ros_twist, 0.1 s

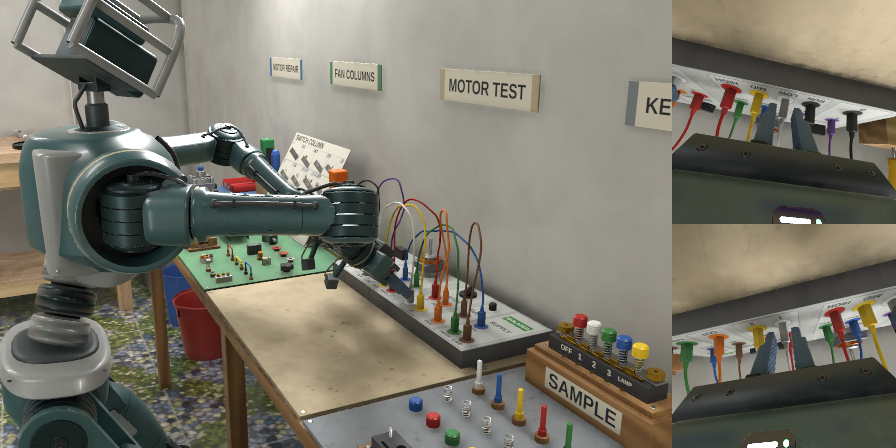R 586 -55 68, 71 1 -71, -2 100 0, 22. L 584 101 67, 71 0 -70, 0 100 1, 22. Base. Camera -63 -1224 572, 38 89 -26, 92 -40 -1

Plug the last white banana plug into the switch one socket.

right_twist: {linear: {x: -0.119, y: 0.003, z: 0.086}, angular: {x: 0.00, y: 0.00, z: 0.00}}
right_gripper: {position: 0.022}
left_twist: {linear: {x: -0.113, y: 0.003, z: 0.089}, angular: {x: 0.00, y: 0.00, z: 0.00}}
left_gripper: {position: 0.022}
cmd_vel: {linear: {x: 0.000, y: 0.000}, angular: {z: 0.00}}
